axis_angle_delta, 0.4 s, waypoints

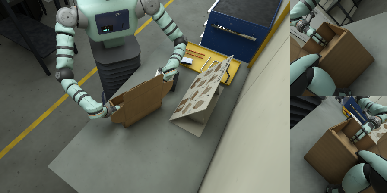R 491 -115 840, -2 5 -100, -27 96 5, 25, tips 12 20 105, 18 58 105, 3 58 105. L 423 125 839, 2 -6 -100, -27 96 -7, 26, tips 13 -20 104, 18 -58 105, 3 -58 105. Base. Camera 1044 -139 1773, -55 19 -81, 33 95 1

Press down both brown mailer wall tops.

right position: 0.3 0.1 3.6; rotation: 0.91 0.23 0.33 0.7; gripper: 2.6; thumb: 0.0 0.0 0.0; index: 0.0 0.0 0.0; middle: 0.0 0.0 0.0
left position: 0.3 0.1 3.6; rotation: -0.89 0.46 0.05 0.3; gripper: 2.5; thumb: 0.0 0.0 0.0; index: 0.0 0.0 0.0; middle: 0.0 0.0 -0.1
base: 0.0 0.0 0.0
